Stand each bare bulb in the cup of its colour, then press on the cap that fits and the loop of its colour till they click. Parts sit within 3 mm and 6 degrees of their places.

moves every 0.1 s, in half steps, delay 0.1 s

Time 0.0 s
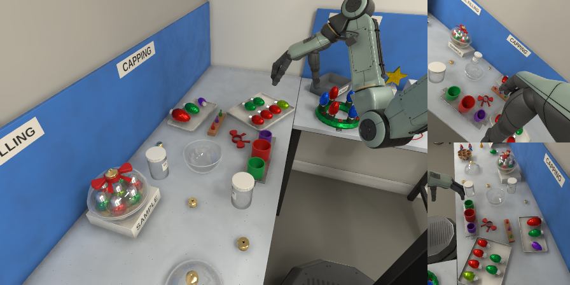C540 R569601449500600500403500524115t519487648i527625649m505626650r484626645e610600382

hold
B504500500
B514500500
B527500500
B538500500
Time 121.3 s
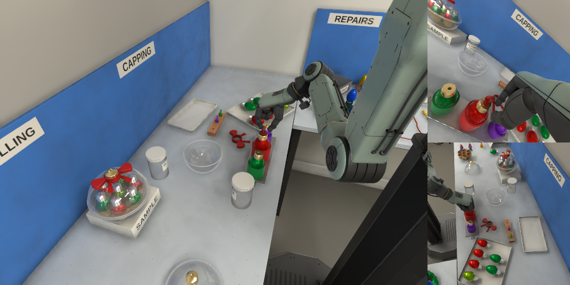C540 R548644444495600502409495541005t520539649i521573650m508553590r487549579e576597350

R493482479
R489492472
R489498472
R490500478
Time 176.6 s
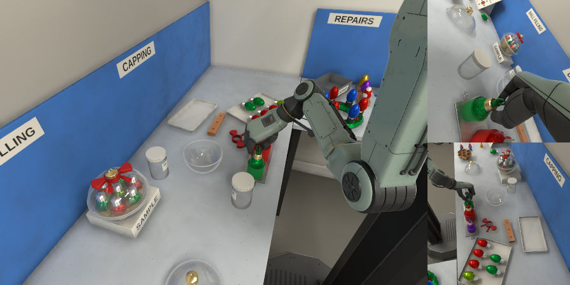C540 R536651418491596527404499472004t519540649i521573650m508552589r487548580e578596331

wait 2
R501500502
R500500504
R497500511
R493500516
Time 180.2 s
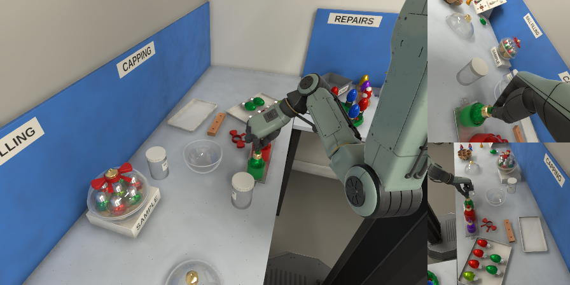C540 R536644415490596527404498472000t519547650i523562650m508552587r487549577e578595328

Rt500506498r500500498
Rt500506498i500495498m500500498
hold
R501498502
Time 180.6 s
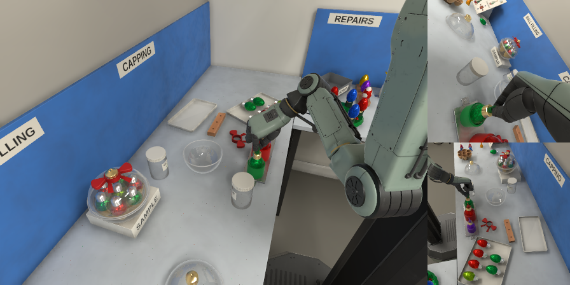C540 R536644415490596527404498472000t519549649i522563651m508552584r487549575e578595328

R503498510i501495499
R505500513
R503502510
Rt501503499i501496499m500500502r500500501
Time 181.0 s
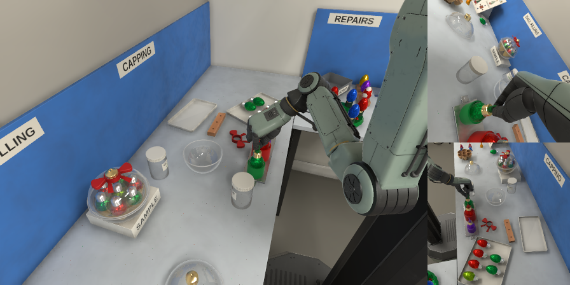C540 R537644417490596527404498472000t519549649i522564651m508552583r487549575e578595329

Rt500501500i500498500m500500504r500500503
Rt500498500i499501500m500500505r500500504
Rt500495500i499506500
Rt501493499i499509500r500500502
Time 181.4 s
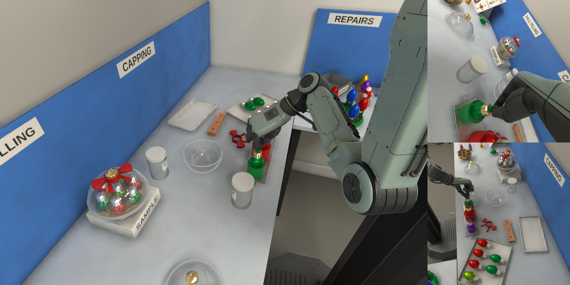C540 R537644417490596527404498472000t519547649i522564651m508552588r487549578e578595330

Rt500493500i498512501m500500501
Rt500495500
Ri500503499
hold
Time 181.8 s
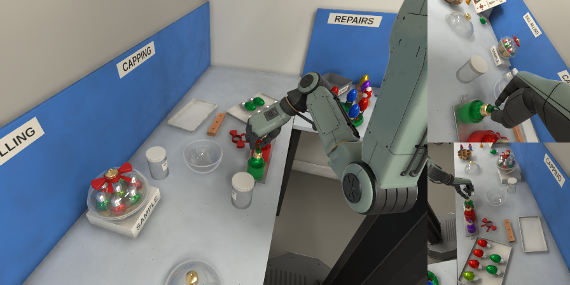C540 R537644417490596527404498472004t519540649i521575652m508552589r487549579e578595330

hold
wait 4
R497502515
R495506528
R497520523
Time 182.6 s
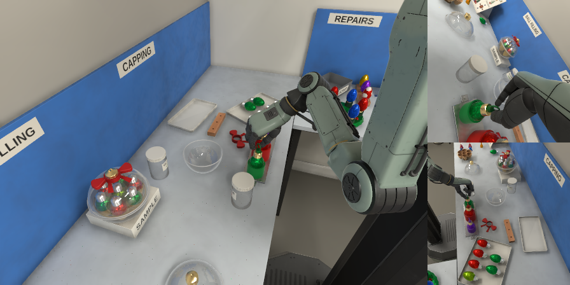C540 R537644418490596527404498472004t519540649i521573650m508552589r487549579e578596331

R498532508
R500530500502506499500
R502520496502510499500
R502508496501518502500
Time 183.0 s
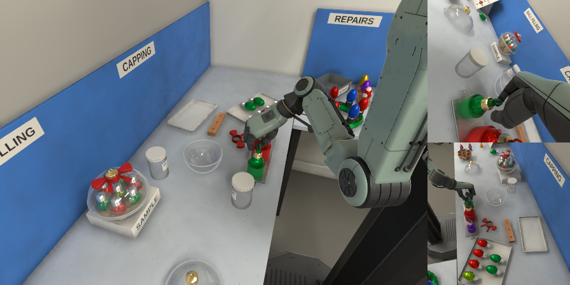C540 R537650421491596527404498474004t519540649i521573650m508552589r487549579e578596333

R502502499501526502500
R503500501500524500500
R502500499500516500500
R499500494
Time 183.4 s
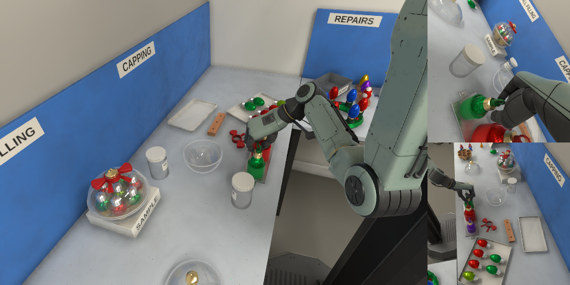C540 R537651421495596528401498489004t519540649i521573650m508552589r487549579e578595328

R498500489
R499500491
R500500496500502500500
hold
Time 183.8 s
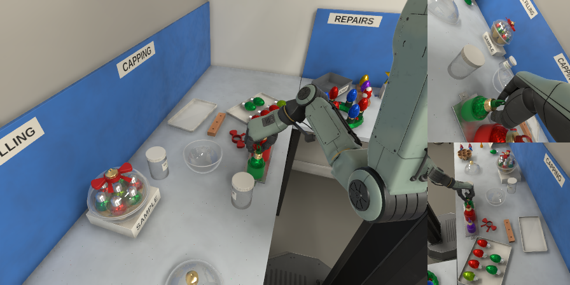C540 R537651419496596528400498493004t519540649i521573650m508552589r487549579e579594325

R500500500500500500500
hold
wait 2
R497500499
R496500498
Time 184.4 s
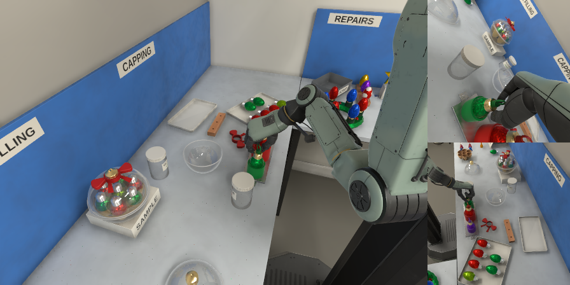C540 R537651419496596528400498493004t519540649i521573650m508552589r487549579e579594325

hold
hold
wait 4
R499500503
R500500512
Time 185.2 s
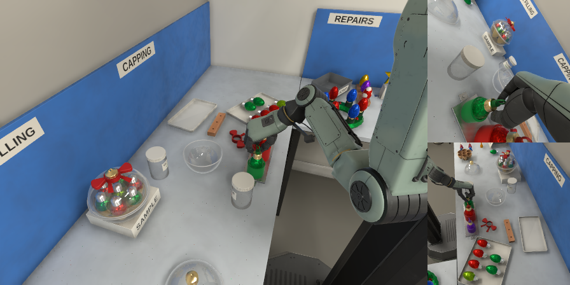C540 R537651419496596528400498493004t519540649i521573650m508552589r487549579e579594325

R501500518
hold
hold
R500500500
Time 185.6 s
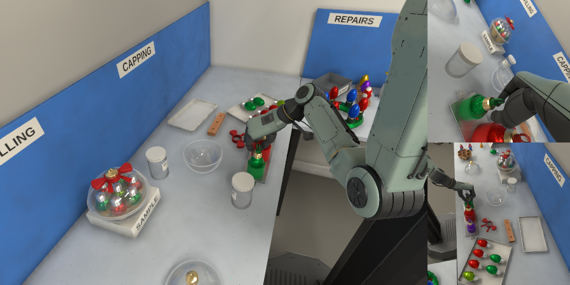C540 R537651422496596528400498493004t519540649i521573650m508552589r487549579e579595327

hold
hold
hold
hold
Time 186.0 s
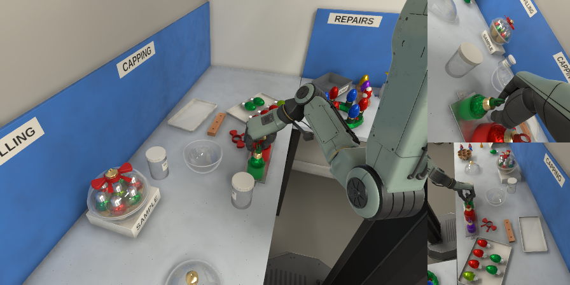C540 R537651421496596528400498493004t519540649i521573650m508552589r487549579e579595327

hold
R502498496500502500500
R502500492
R501500490500502500500
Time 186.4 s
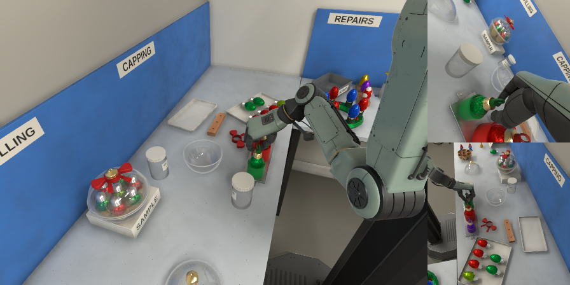C540 R537651421496596528400498494004t519540649i521573650m508552589r487549579e579595327

R501500490
hold
R499500498
hold
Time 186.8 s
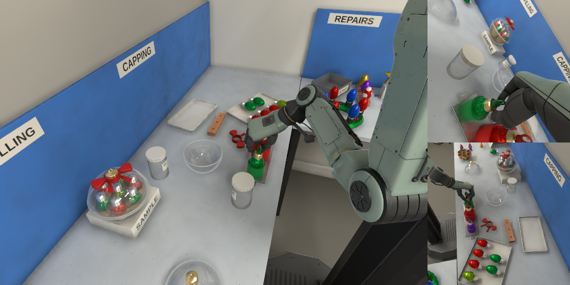C540 R537651419497596528400498495004t519540649i521573650m508552589r487549579e579594325

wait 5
R499500498
R498500497
R498500497
hold
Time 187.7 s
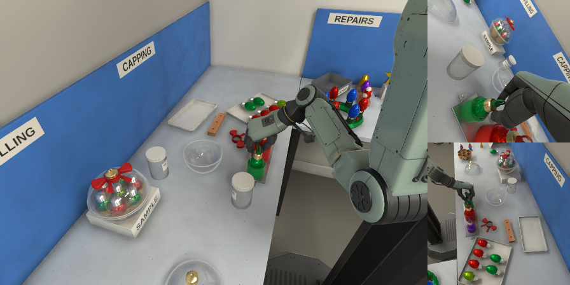C540 R537651419497596528400498495004t519540649i521573650m508552589r487549579e579594324

hold
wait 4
R499500503
R500500512
R501500518
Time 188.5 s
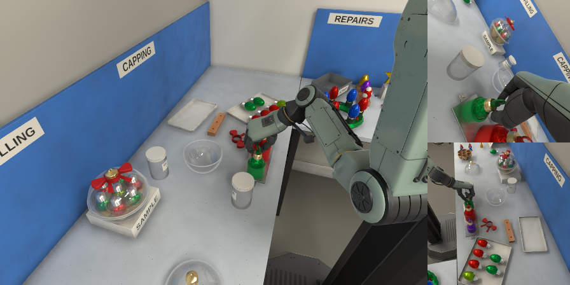C540 R537651419497596528400498495004t519540649i521573650m508552589r487549579e579594324

R501500513
hold
hold
hold
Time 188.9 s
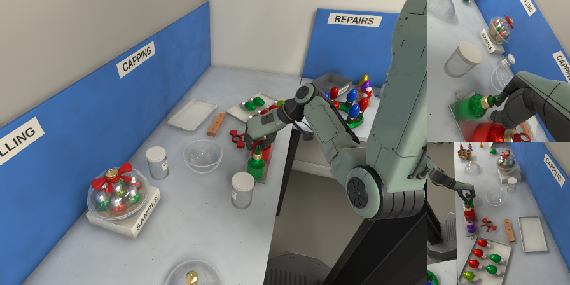C540 R537651422497596528400498495004t519540649i521573650m508552589r487549579e579595327

hold
hold
R499486503
R500468504t500499500
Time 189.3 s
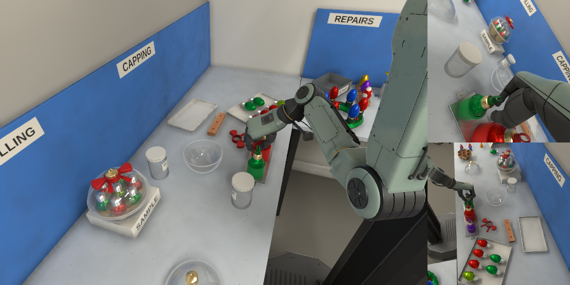C540 R537651422497596528400498495004t519540649i521573650m508552589r487549579e579595327

R500452507t500495500i499504500
R500438512t500492500i499508500
R498424517t500490500i498510500
R499418522t500489500i499511500
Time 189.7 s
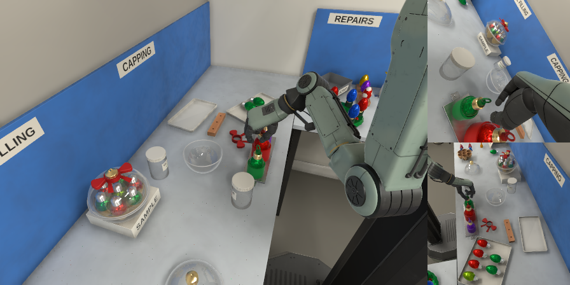C540 R537640423497596529400498495009t519536649i521576650m508552589r487549579e578595329

R499420522t500491500i499508500
R499430519
R499448514
R501466509i500501500
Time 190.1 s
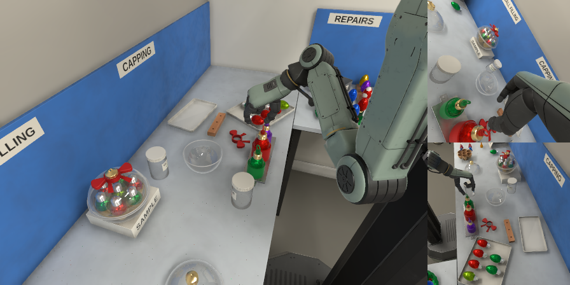C540 R536623428497596529400498495026t519525649i520587650m508552589r487549579e577597338

R500484504
hold
hold
hold
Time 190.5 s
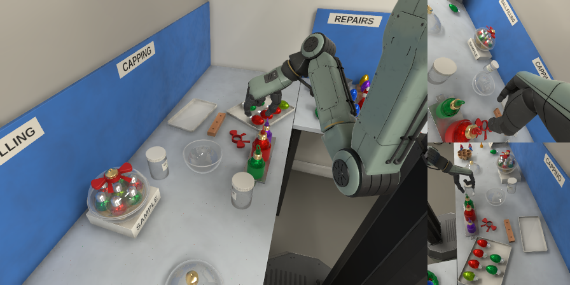C540 R537618429497596528400498495027t519524649i520588650m508552589r487549579e577597341

hold
hold
hold
hold
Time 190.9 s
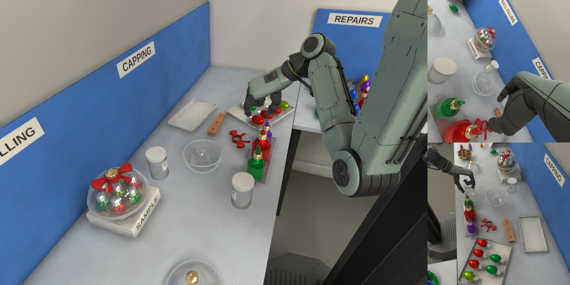C540 R536618429497596528400498495027t519524649i520588650m508552589r487549579e577597341

hold
hold
hold
hold
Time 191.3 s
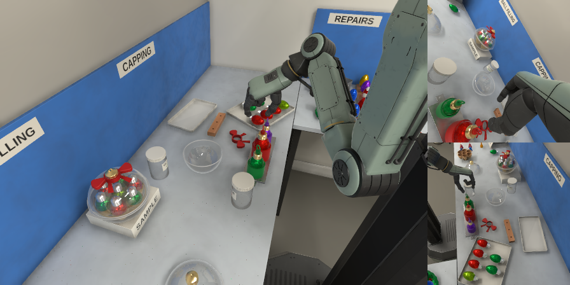C540 R536619429497596528400498495027t519524649i520588650m508552589r487549579e577597341

done
